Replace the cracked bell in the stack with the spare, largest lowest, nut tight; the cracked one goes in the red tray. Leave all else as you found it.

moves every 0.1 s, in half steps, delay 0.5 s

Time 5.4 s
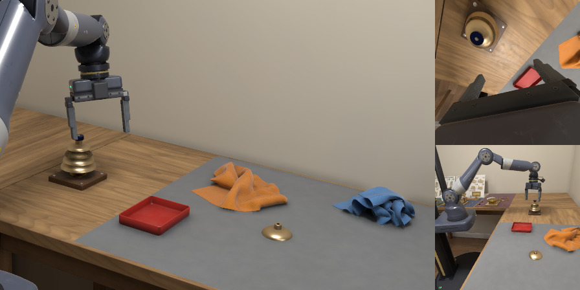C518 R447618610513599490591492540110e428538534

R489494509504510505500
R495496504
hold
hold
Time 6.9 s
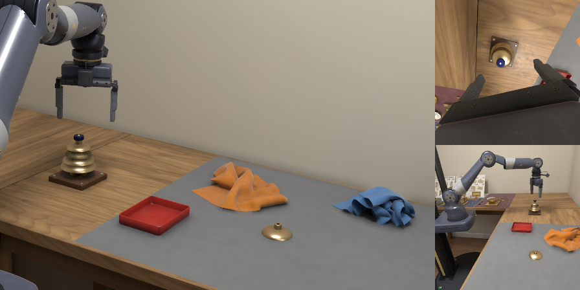C518 R437613621500600500600500509110e427542537

R484540500500498500460
R493532498500498500461
R499524498
R499514498
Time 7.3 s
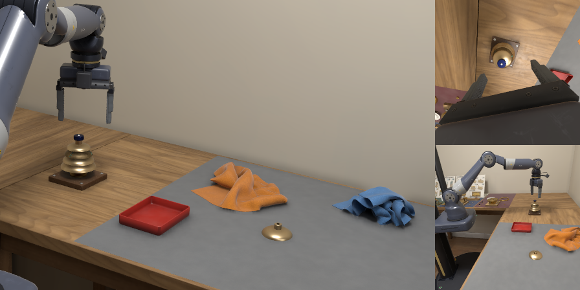C518 R436615621500600500599500510094e426542538

R502506499
R502502499
hold
hold
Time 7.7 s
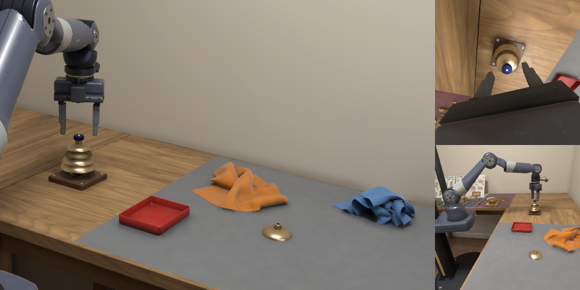C518 R433623622500600500599500512058e425544539

R500498497
hold
hold
R500498497500500500460
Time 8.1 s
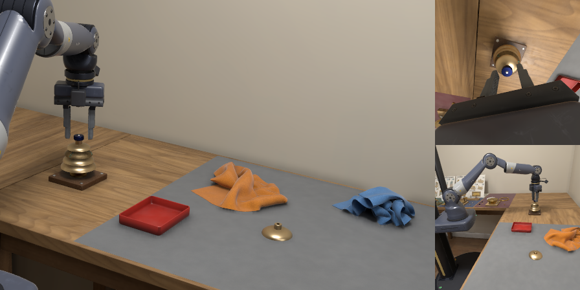C518 R433625622500600500599500512042e425545540

R500498497500500500460
R502498499501500502460
hold
hold
R500498497500500500464
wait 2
R502498499500494500500
R500498497500454500500
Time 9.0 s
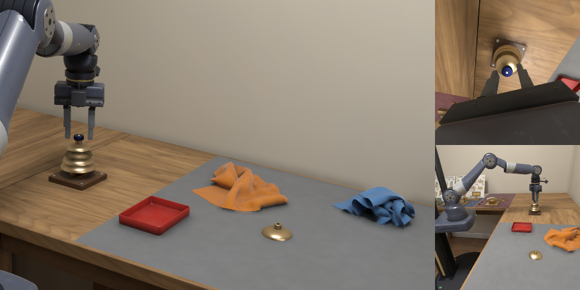C518 R433625622500600500599500512037e425545540

R502498499500412500500
R500498497500394500500
R500498497500390500500
R500498497500390500500
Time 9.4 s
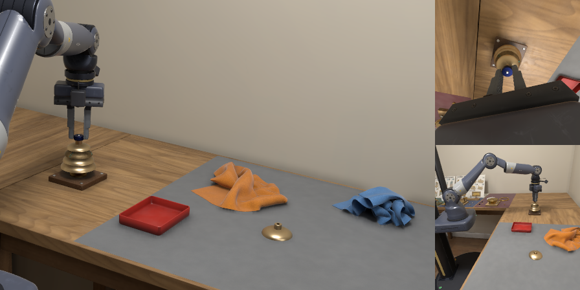C518 R433625622500600500599500512023e425545540

R500498497501390502500
R500498497501390502500
R500498497500390500500
R500498497500390500500
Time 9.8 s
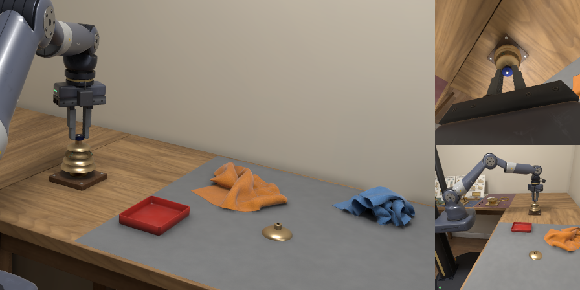C518 R433625622500600500579500562023e425545540

R500498497501388502500
R502498496501390502500
R502498496500390500500
R502498496500390500500
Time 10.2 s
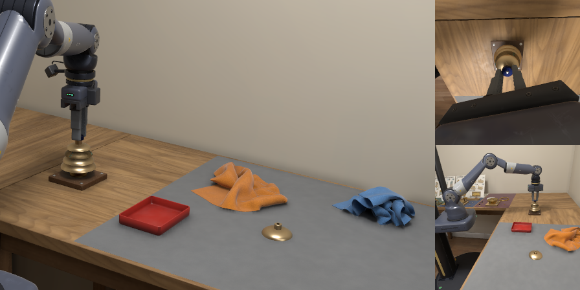C518 R433625622500600500507500600023e425545540

R502498496500390500500
R502498496500390500500
R502498496500388500500
R502498496500388500500
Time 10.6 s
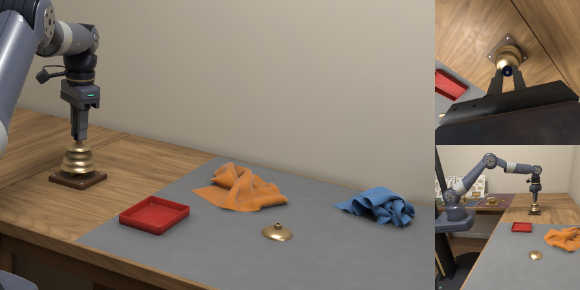C518 R433625622500600500431500572023e425545540

R502498496500390500500
R502498496500392500500
R502498496500390500500
R502498496500390500500
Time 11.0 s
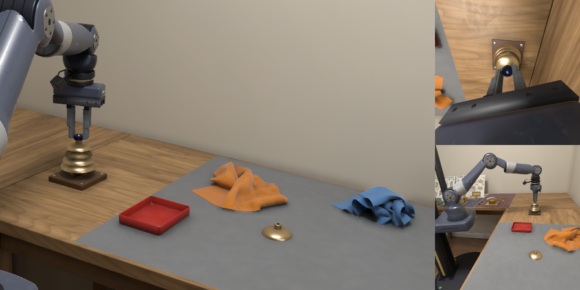C518 R433625622500600500400500498023e425545540

R502498496500390500500
R502498496500388500500
R502498496500390500500
R503498497500390500500
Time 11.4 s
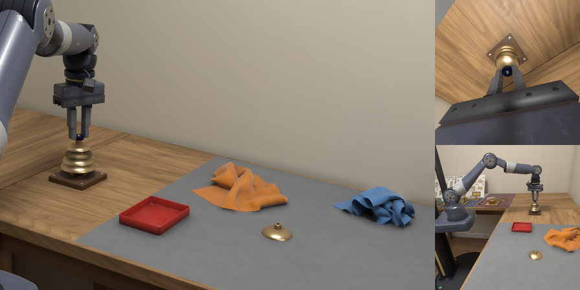C518 R433625622500600500435500424023e425545540

R503498497500390500500
R503498497500390500500
R503498497500398500500
R503498497500436500500
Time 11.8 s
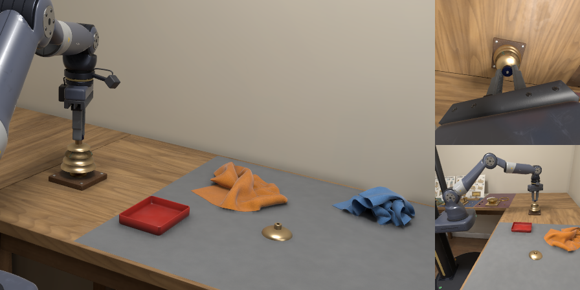C518 R432625622500600500513500401023e425545540

hold
hold
hold
R503498497500500500510
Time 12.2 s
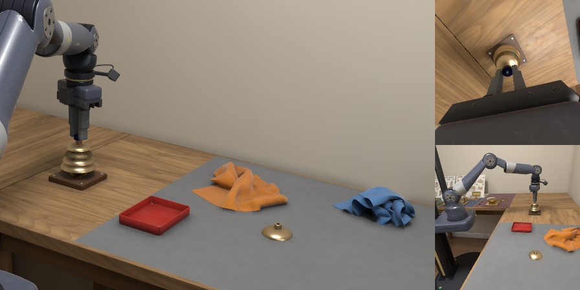C518 R433625622500600500582500443023e425545540

hold
R500498497
hold
R499498498501526502500
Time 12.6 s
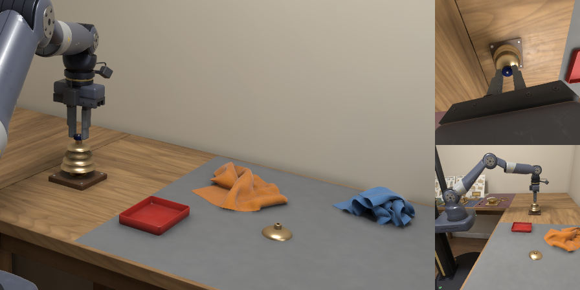C518 R433625622500600500595500468023e425545540

R502498499500570500500
R502498499500600500500
R499500498500608500500
R500498497500610500500
